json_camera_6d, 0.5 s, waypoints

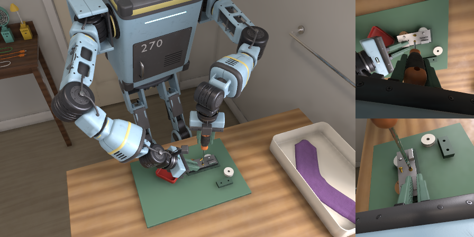R 66 183 1072, 73 27 63, 33 68 -66, 10. L 96 76 982, 1 69 73, 100 5 -7, 32. Base. Camera 942, -1 -70 -72
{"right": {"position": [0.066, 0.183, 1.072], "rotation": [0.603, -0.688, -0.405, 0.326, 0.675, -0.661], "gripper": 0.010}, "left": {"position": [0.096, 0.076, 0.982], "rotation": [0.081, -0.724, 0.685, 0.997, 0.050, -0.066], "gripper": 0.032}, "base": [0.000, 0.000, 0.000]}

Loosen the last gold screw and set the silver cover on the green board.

{"right": {"position": [0.066, 0.183, 1.072], "rotation": [0.603, -0.687, -0.405, 0.325, 0.676, -0.662], "gripper": 0.000}, "left": {"position": [0.098, 0.077, 0.984], "rotation": [-0.698, -0.512, 0.501, 0.716, -0.508, 0.478], "gripper": 0.000}, "base": [0.000, 0.000, 0.000]}
